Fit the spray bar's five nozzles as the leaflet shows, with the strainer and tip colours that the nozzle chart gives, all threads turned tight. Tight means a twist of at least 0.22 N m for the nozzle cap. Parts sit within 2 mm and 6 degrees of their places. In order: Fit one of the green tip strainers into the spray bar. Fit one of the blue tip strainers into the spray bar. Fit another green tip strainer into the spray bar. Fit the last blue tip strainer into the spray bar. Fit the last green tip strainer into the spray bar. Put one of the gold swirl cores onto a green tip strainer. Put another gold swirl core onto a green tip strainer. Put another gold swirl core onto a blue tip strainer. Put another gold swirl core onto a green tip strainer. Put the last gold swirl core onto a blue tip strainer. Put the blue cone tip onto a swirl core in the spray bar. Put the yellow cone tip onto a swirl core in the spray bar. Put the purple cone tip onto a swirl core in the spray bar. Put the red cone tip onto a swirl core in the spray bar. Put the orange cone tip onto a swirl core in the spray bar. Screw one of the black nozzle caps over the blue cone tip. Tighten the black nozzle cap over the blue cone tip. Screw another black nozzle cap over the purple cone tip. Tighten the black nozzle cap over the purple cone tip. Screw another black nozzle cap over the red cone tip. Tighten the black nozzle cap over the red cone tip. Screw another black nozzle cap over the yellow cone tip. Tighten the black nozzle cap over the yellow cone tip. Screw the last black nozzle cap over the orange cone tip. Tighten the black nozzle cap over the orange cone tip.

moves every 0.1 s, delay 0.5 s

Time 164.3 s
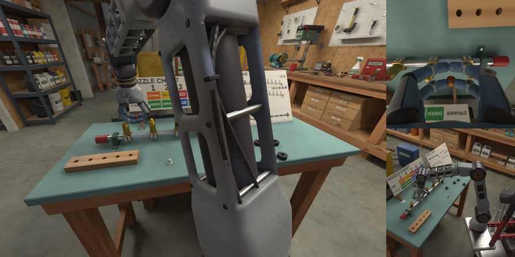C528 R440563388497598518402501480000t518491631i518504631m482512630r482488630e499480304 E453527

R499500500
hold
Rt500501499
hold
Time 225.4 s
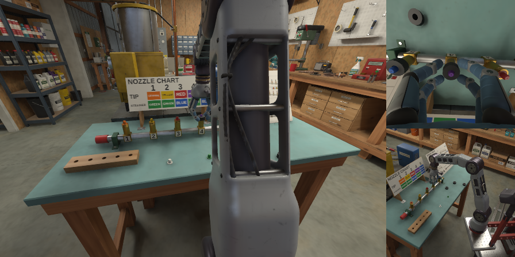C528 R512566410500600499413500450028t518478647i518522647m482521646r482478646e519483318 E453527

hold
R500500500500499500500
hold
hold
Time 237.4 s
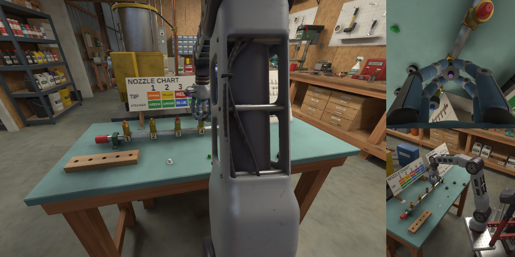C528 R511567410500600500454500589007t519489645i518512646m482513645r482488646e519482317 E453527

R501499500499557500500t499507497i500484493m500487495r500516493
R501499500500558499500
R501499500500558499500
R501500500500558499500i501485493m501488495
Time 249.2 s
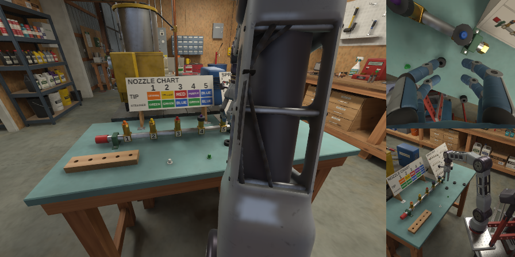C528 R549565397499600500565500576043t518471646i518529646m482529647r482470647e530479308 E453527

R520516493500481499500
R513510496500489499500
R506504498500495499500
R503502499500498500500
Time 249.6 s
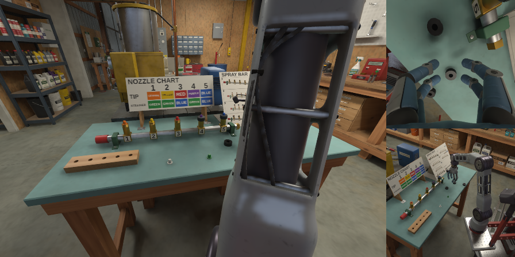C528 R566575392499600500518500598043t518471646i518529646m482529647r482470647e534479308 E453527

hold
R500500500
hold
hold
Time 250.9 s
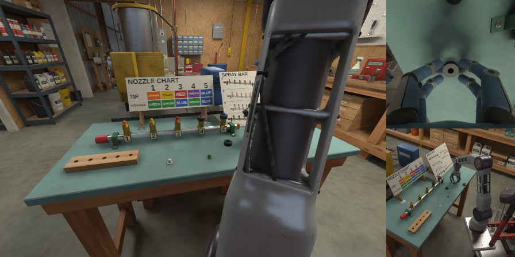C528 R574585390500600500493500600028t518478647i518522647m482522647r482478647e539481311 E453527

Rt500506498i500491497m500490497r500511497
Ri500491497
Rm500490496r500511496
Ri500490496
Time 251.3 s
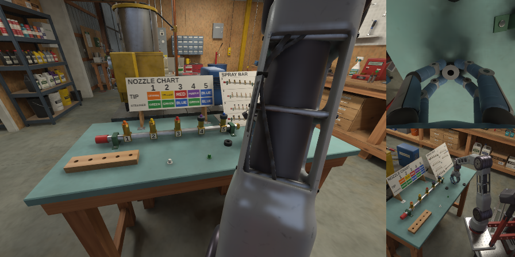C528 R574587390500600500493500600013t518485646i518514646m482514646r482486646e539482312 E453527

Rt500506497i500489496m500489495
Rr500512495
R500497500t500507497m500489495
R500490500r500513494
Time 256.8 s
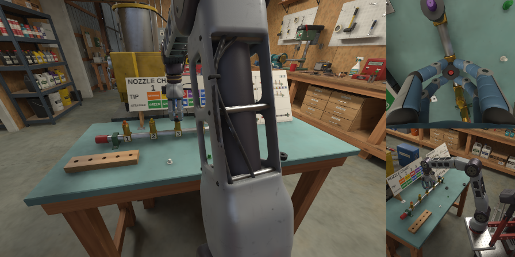C528 R484564404502600501499501400010t519488646i518513646m482513646r482488646e510482315 E453527

Ri502486494m502486494r502514494
Ri502486494m502486494r502514494
R501500500i502486494m502486494r502514494
Ri502486494m502486494r502514494
Ri502486494m502486494r502514494
Ri502486494m502486494r502514494
Ri502486494m502486494r502514494
Ri502486494m502486494r502514494
Rt499510495i502484492m502483492r502517492
R500502501t499511495i502483492m502483492r502517492
R500503501i502483492m502483492r502517492
R500503500i502484493m502483493r502517492
R500502500501503500500i502484493m502483492r502517492
R500501500500507500500i502484493m502483493r502517492
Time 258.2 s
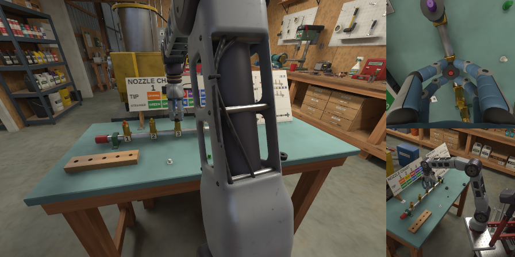C528 R484564404502600501499501400010t519488646i518513646m482513646r482488646e510482315 E453527

R500500501500515500500i502484493m502483492r502517492
R500500501500525500500i502484493m502483492r502517492
R500500501500537499500i502484493m502483492r502517492
R500500501500547499500i502484493m502483492r502517492
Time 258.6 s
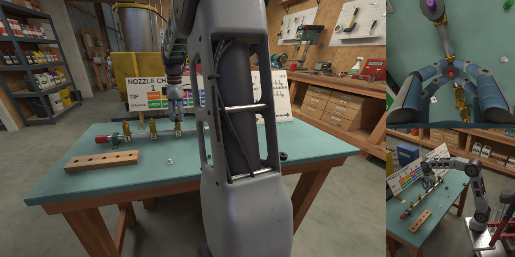C528 R484565404502600501499501400009t518488645i518513645m482513646r482488646e510482315 E453527

R500500501500554500500i502484493m502483492r502517492
R500500501500556500500i502484493m502483493r502516493
R501500502500556500500i502484493m502483493r502516493
R501500502500556499500i502484493m502483493r502516493
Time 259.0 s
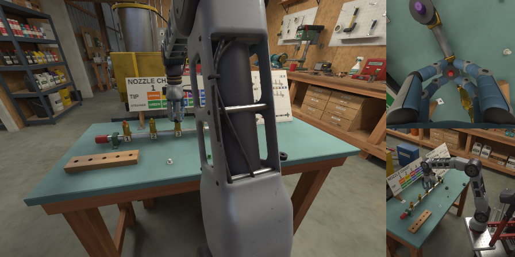C528 R484566405502600501474501404009t518488645i518513645m482513646r482488645e510482316 E453527

R501500502500557500500i502484493m502483493r502516493
R501500501500557500500i502484493m502483493r502516493
R501500501500556500500i502484493m502483493r502516493
R501500501500556499500i502484493m502483493r502516493
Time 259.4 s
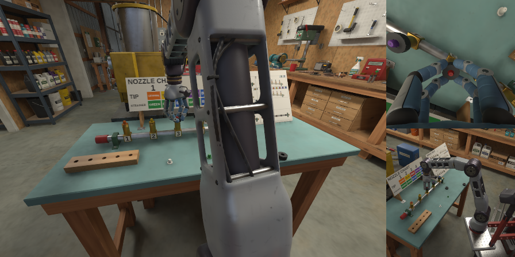C528 R484566405502600499416501446009t518488645i518513645m482513646r482489645e510483317 E453527

R501500501499556499500i502484493m502483493r502516493
R501500501500556500500i502484493m502483493r502516493
R501500501500556500500i502484493m502483493r502516493
R502500501500557500500i502484493m502484493r502516493
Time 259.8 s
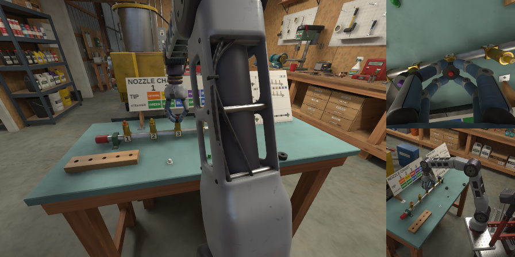C528 R485566405500600498402501520009t518488645i518513645m482513646r482489645e510483317 E453527

R502500501500557500500i502484493m502484492r502517492
R502500501500557500500i502484493m502484493r502517492
R501500500500556500500i502484493m502484493r502517492
R501500500499556500500i502484493m502485493r502517492
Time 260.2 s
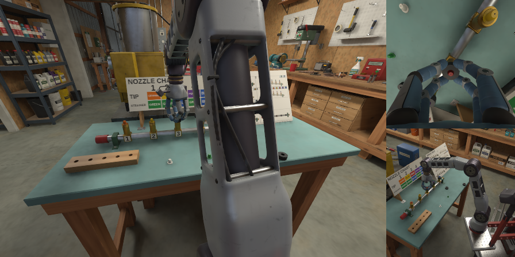C528 R485566404499600497436501577010t519487646i518513645m482512646r482489645e511483317 E453527

R501500500500556499500i502485493m502485493r502517492
R501500500500557499500i502485493m502485493r502517492
R501500500500557500500i502485493m502485493r502517492
R501500500500556500500i502485493m502485493r502517492
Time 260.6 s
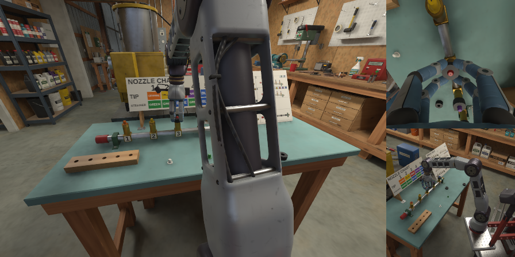C528 R485566404497600499518501598009t519487646i518512645m482512645r482488646e511482316 E453527

R501500500500556500500i502485494m502485493r502517492
R500500500500556499500t499512494i502486494m502485493r502518492
R500500500500556499500i502486494m502485493r502518492
R500501500500556500500i502486494m502485494r502518492
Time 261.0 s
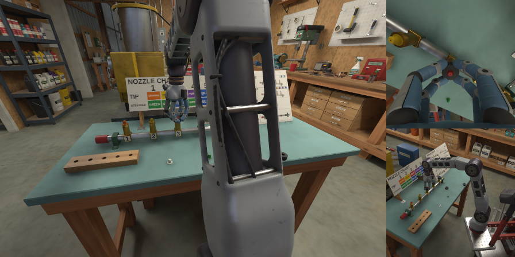C528 R485566404498600501581501558009t519487646i518512645m482512645r482488646e511482315 E453527

R500500500500557500500i502485494m502484493r502518492
R500500500499557500500i502485494m502484493r502518492
R500500501499545500500i502486494m502484493r502518492
R500500501500524500500i502485493m502484493r502517492
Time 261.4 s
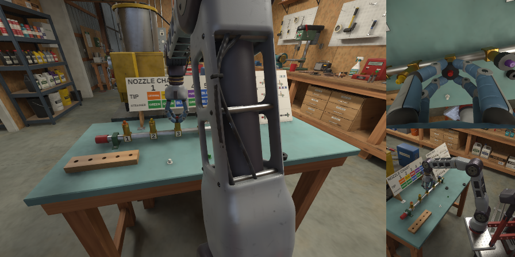C528 R484566404499600502599501485009t519487646i518512645m482512645r482488646e511482314 E453527

Ri502485493m502484493r502517492
R500500500i502485493m502484493r502517492
Ri502485493m502484493r502517492
Rt499509496i502489495m502488495r502513494
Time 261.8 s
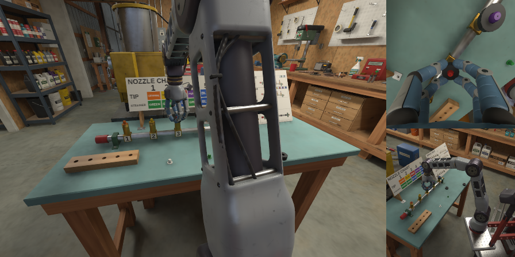C528 R484566404500600502567501426009t519487645i518512645m482512645r482488646e511482314 E453527

R500500500500498500500t500503499i501496499m501496499r501505499
R500500500500497500500t500499500i500500501m500501500r500499500
R500500500500497500500i500501500
R500501500500496500500t500499500
R501501500500491500500m500501500r500500499
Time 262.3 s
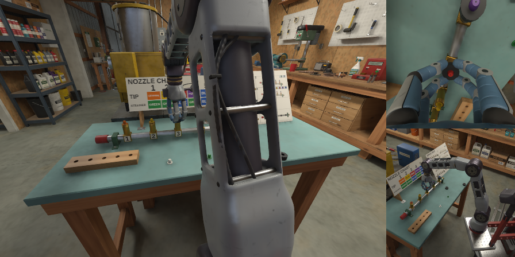C528 R484566404501600502550501414009t519488645i518512645m482513646r482488645e511482314 E453527

R501501500500482500500t500497500i500502500m500503500r500497500
R501500500500466500500t500494500i500506500m500507500r500493500
R500500500500452500500t499492500i500507500m500508500r500493500
R500500500500444500500t500496501m500505501r500493501
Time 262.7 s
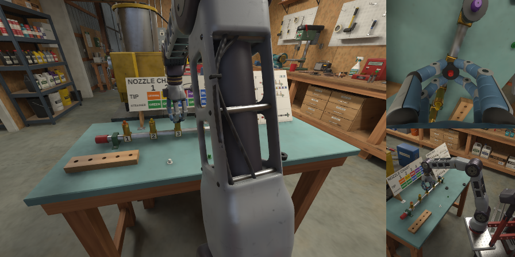C528 R484566404501600502553501415012t519486646i518514646m482515646r482486646e511482314 E453527

R500500500500442500500i500503501r500497501
R501500500500441501500t500500501r500500501
R501500500500442501500m500499500
R501500500500442500500r500501500
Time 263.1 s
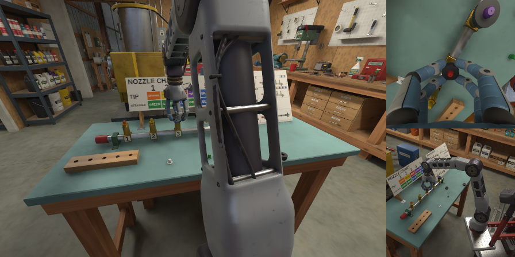C528 R484566404500600502573501431017t519483646i518517646m482517646r482483646e511482314 E453527

R500500501500442500500
R500500501500442500500
R500500501500442500500
R500500500501442500500
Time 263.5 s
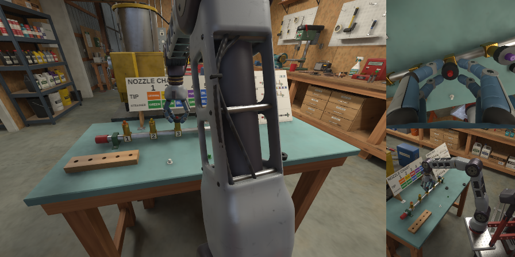C528 R485566404498600501599501514027t519479647i518522647m482522647r482477647e511482314 E453527

R500500501500441500500
R500500500500441500500
R500500501500442500500
R500500500501442501500
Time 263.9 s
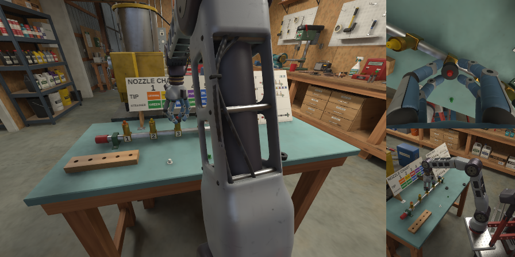C528 R485566404498600500559501581028t518479647i518522647m482522647r482478647e511482316 E453527

R500500500500442500500
R500500500500442500500
R499500500500442500500
R499500500501442501500
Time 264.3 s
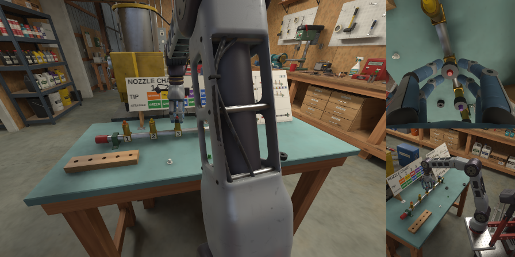C528 R485566405499600499482501598028t518479647i518522647m482522647r482478647e511482316 E453527

R499500500501442501500
R500500500500442500500
R500500500500442500500
R500500499500442500500
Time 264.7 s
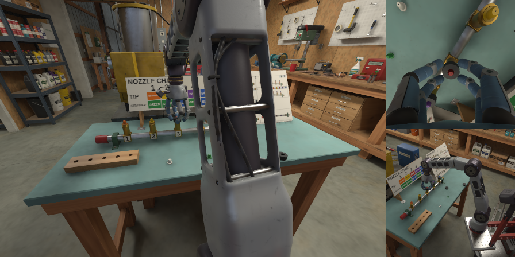C528 R485566405500600499423501563028t518479647i518522647m482522647r482478647e511483316 E453527

R500500499501442501500
R500500500501442501500
R500499500500442501500
R500500500500441500500
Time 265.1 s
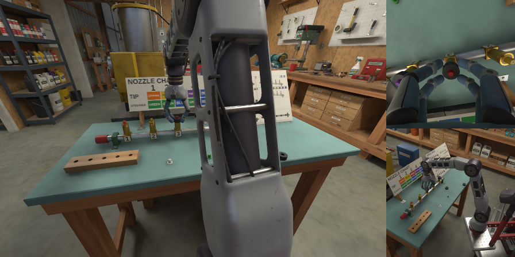C528 R485566405500600499401500488028t518479647i518522647m482522647r482478647e510482316 E453527

R500500500500445500500
R500500500500464500500
hold
hold
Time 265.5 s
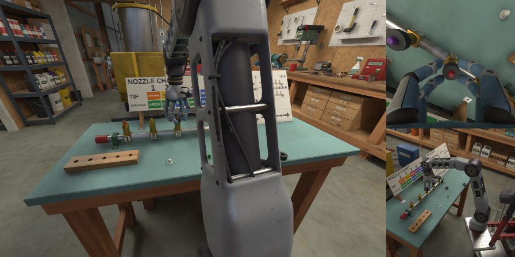C528 R485566405500600500448500415028t518479647i518522647m482522647r482478647e511482316 E453527

hold
Rt500504500i500496500m500496500r500504500
R500500500500502500500t500505500i500495500m500495500r500506500
R500500500500503500500t500505500i500495500m500495500
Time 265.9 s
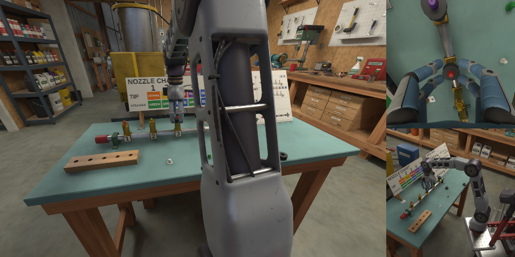C528 R485566405500600500507500400028t518479647i518522647m482522647r482478647e511482316 E453527

R500500500500503500500t500505500i500495500m500495500r500506500
R500500500500503500500t500501500i500499500m500498500r500502500
R500500500500505500500t500504498i500494497m500493497r500507497
R500500500500511500500t500507496i500488495m500487494r500513494
R500500500500520500500t500511495i500483493m500482492r500518492
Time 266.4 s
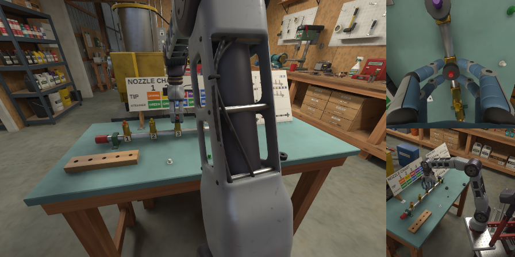C528 R485566405500600500506500400020t518482647i518519647m482518647r482482647e511482316 E453527

R500500500500535500500t500507497i500490496m500487495r500512495
R500499501500549500500
R500499501500556500500
R500499501500558500500i500490496m500487495r500512495
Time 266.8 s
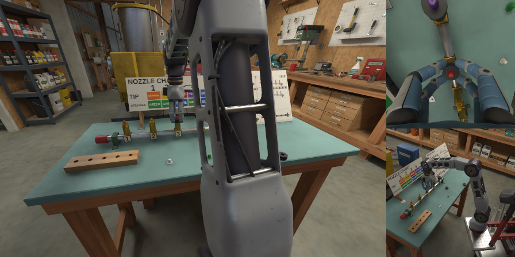C528 R485566405500600500500500400012t518486646i518515646m482516646r482486646e511482316 E453527

R500499501500558499500t500507498i500488495m500485494r500514494
R500499501500558499500t500508497i500486494m500483493r500516493
R500499501500558499500t499509496i500485493m500482492r500517492
R500499501500558500500t499508496
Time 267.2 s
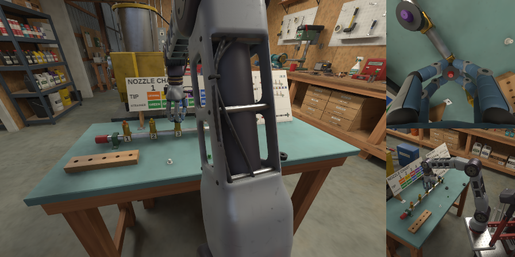C528 R485566404500600500450499414007t519489644i518512645m482515646r482487646e511482316 E453527

R500499501500558500500
R501499501500558500500i500486494m500483493
R501499501500558500500
R501499501500558500500
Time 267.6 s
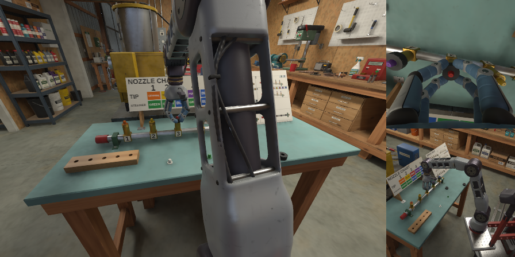C528 R485566404500600500406500467007t519489645i518512645m482514646r482488645e511482316 E453527

R501499501500558499500
R501499501500558499500
R501499501500558500500
R501499501500558500500
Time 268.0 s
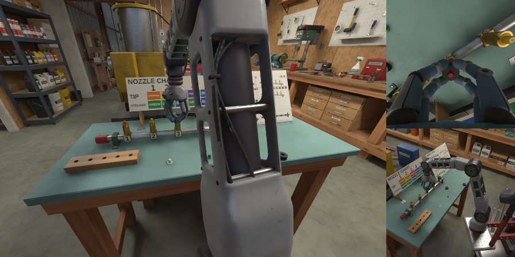C528 R484566404500600500415500553006t519489645i518512645m482514645r482488645e511482316 E453527

R501499501500558500500
R501499501500558499500
R501499500500558500500
R501499500500558500500
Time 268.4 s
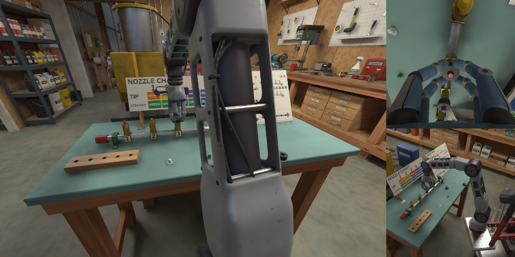C528 R484566404500600500470500595006t519489645i518511645m482513645r482488645e511482316 E453527

R501499500500559500500
R501499500499559499500
R501499500499558500500
R501499500500558500500
